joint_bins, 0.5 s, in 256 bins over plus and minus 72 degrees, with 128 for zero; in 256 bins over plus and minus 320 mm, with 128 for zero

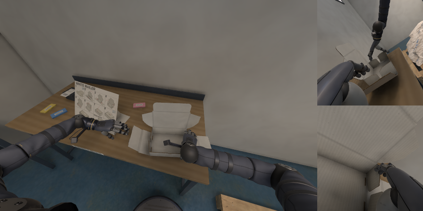R joints 42 36 -82 120 3 -95 94, 446 -116 865, 11 -3 -99, 96 -26 11, 96, tips 14 -34 109, 21 125 112, 4 125 112, -12 126 109, -30 121 88. L joints 26 65 -46 86 142 -66 -101, 437 272 923, 4 -52 -85, -7 85 -53, 96, tips 15 12 123, 21 -106 124, 4 -107 125, -12 -107 122, -28 -103 103. Torso joints 764. Base. Head 6 43. Camera 131 9 1480, 72 7 -69, 10 -100 0

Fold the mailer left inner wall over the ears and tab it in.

128 128 128 128 128 128 128 255 128 128 128 128 128 128 128 128 128 128 128 128 128 128 128 128 128 128 128 128 128 128 255 128 128 128 128 128 128 128 128 128 128 128 128 128 128 128 128 128 128 128 128 128
